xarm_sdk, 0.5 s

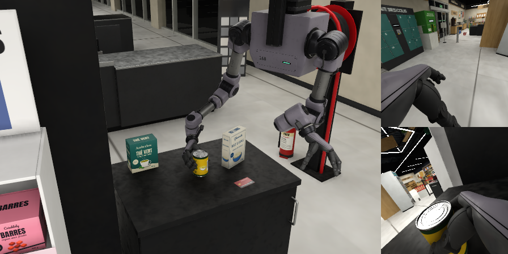R 365 -196 63, 11 86 -50, 99 -8 8, 69, tips 20 -6 124, 23 78 129, 5 77 130, -13 76 127, -32 65 111. L 327 372 250, 45 20 -87, 42 -91 1, 96, tips 15 12 123, 26 -105 124, 5 -106 125, -16 -106 122, -40 -102 103. Base. Camera 1439 814 940, -64 -64 -42, -70 71 -1
right.set_servo_cartesian([365.3, -196.0, 63.5, 170.7, -59.8, 93.5])
right.set_gripper_position(613)
right.move_thumb(19.9, -6.4, 123.7)
right.move_index(23.2, 78.1, 128.9)
right.move_middle(5.0, 77.5, 129.8)
right.move_ring(-13.3, 76.3, 127.4)
right.move_little(-31.7, 64.6, 111.5)
left.set_servo_cartesian([326.6, 371.6, 249.9, 179.6, -29.6, 25.1])
left.set_gripper_position(850)
left.move_thumb(15.0, 12.0, 123.1)
left.move_index(25.9, -105.4, 124.4)
left.move_middle(5.0, -106.2, 125.3)
left.move_ring(-16.1, -106.4, 121.7)
left.move_little(-39.7, -102.0, 103.2)
base.move(0.0, 0.0, 0.0)

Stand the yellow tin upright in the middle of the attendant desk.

right.set_servo_cartesian([363.8, -197.0, 66.1, 171.2, -60.1, 93.0])
right.set_gripper_position(722)
right.move_thumb(16.2, -14.4, 122.6)
right.move_index(23.3, 81.5, 125.8)
right.move_middle(5.0, 86.1, 126.5)
right.move_ring(-13.4, 81.8, 123.6)
right.move_little(-34.1, 77.3, 109.4)
left.set_servo_cartesian([326.6, 371.5, 250.0, 179.6, -29.6, 25.1])
base.move(0.0, -0.1, 0.0)
